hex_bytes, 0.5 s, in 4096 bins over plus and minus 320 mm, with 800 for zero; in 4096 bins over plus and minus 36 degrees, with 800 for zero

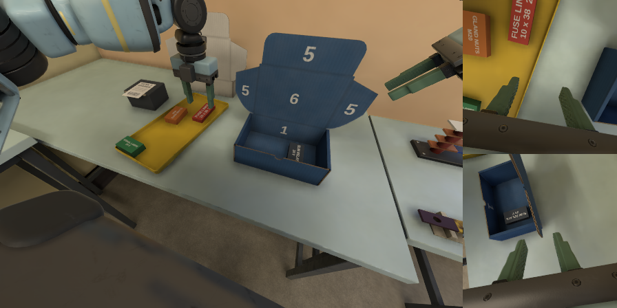R 367 174 344, -52 82 24, 43 1 90, 40. L -95 262 439, 0 100 0, 92 0 -39, 62. Base. Head 22 49. Camera 393, 0 76 65, 100 0 0

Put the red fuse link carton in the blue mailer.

800800800800800800A26A196C383980680383A6F5800800800800800
